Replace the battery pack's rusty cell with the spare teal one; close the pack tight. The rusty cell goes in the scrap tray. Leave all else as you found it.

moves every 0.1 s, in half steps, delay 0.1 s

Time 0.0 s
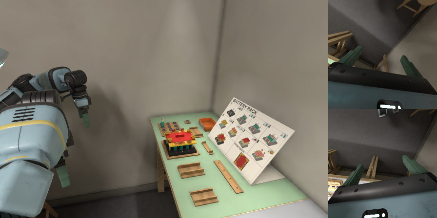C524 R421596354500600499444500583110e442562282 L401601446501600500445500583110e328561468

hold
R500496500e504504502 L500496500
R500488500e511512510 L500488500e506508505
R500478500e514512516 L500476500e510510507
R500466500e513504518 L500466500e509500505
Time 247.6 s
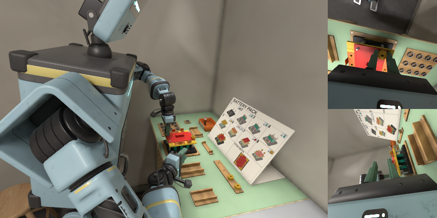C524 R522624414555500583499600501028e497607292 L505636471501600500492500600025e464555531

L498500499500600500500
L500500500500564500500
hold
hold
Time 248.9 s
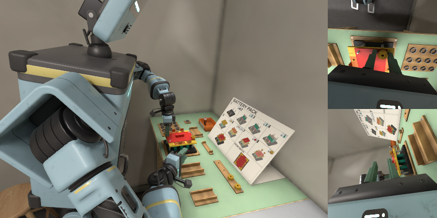C524 R522624414555500583499600501028e497607292 L505636471501600500488500599033e464555531

L500500500500392500500
L500500500500392500500
L500500500500392500500e500498500
L500500500500392500500
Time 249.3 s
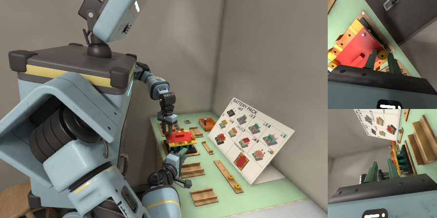C524 R522624414555500583499600501028e497607292 L505636471501600500419500559033e463557531

L501500498500392500500
L498502499500392500500
L500500500500390500500
L500500500500390500500
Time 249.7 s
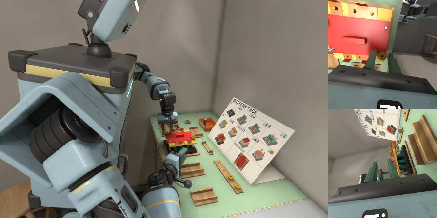C524 R522624414555500583499600501028e496607292 L505636471500600500402500482033e463557531

L500500500501392498500e499498502
L500500500501392498500
L500498500500392500500
L500500500500392500500
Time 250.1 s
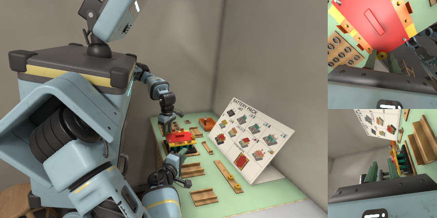C524 R522624414555500583499600501028e497607292 L505636471501600500446500416033e463557531

L502500501500392500500
L500500500498392499500
L500500500500392500500e499498502
L500500500500392500500
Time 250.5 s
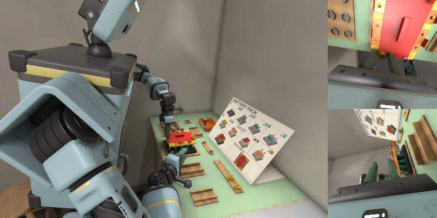C524 R522624414555500583499600501028e497607292 L505636471501600499524499403033e461558532

L503500499500392500500
L500500500500392500500
L500500500500392500500
L500500500500398500500
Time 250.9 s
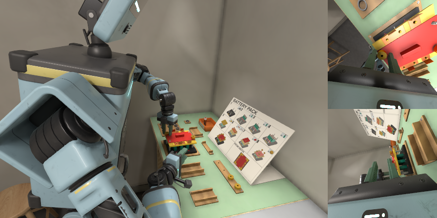C524 R522624414555500583499600501028e497607292 L505636471501600499587499451033e461559532

L500500500500430500500
L500500500500468500483
L499500502500494500500
L500500500500512500500
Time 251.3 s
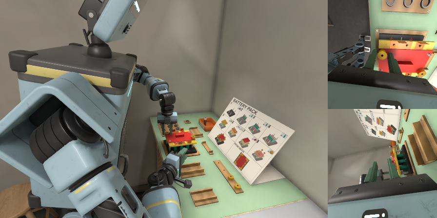C524 R522624414555500583499600501028e497607292 L505636471501600500600499502027e461560532

L500500500500550500500e504492500
L500500500500588500500
L500500500500606500500
L500500500500610500500
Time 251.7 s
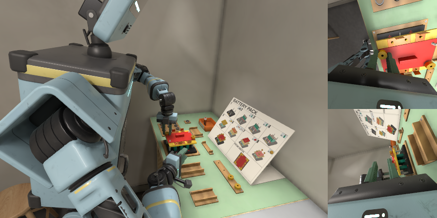C524 R522624414555500583499600501028e497607292 L505636471501600499594499467025e461559532

L500500500500608500500
L500500500500608500500
L500500500500610500500e504492500
L500500500500610500500
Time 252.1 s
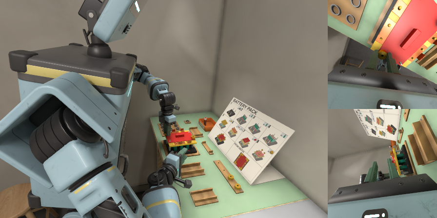C524 R522624414555500583499600501028e497607292 L505636471501600499541499409025e461559532

L501500498501608498500
L501500498501608498500
L501500498500610500500
L501500498500610500500e505496498
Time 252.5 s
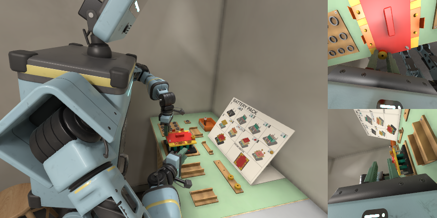C524 R522624414555500583499600501028e497607292 L505636471501600500461500408025e462558532

L501500498500608500500
L501500498500608500500
L501500498500610500500
L501500498500610500500e508494497
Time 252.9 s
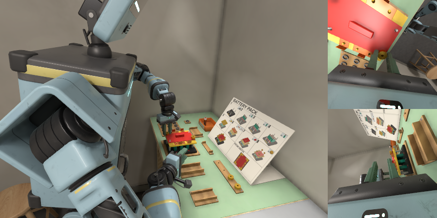C524 R522624414555500583499600501028e497607292 L505636471501600500406500465025e462557532

L499500497500608500500
L499500497500608500500
L499500497500610500500
L499500497500610500500
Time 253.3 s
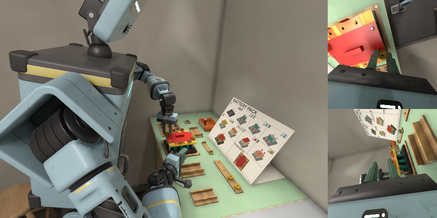C524 R522624414555500583499600501028e497607292 L505636471501600500411501545025e463556531

L499500497500608500500e504492500
L498500499500608500500
L498500499500610500500
L498500499500608500500
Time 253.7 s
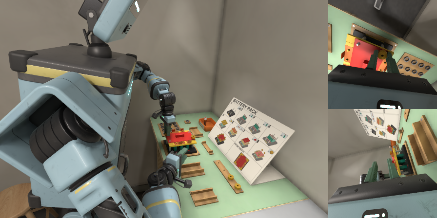C524 R522624414555500583499600501028e497607292 L505636471501600500472500596025e464555531

L498500499500608500500
L498500499500602500500
L498500499500564500500
L498500499500522500500
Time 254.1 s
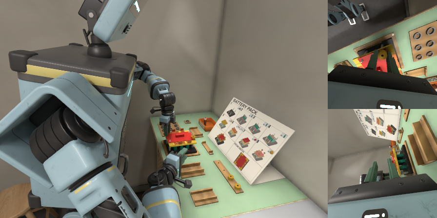C524 R522624414555500583499600501028e497607292 L505636471501600500549500587025e464555531

hold
hold
L498500499500454500510e505494498
L498500499500408500508
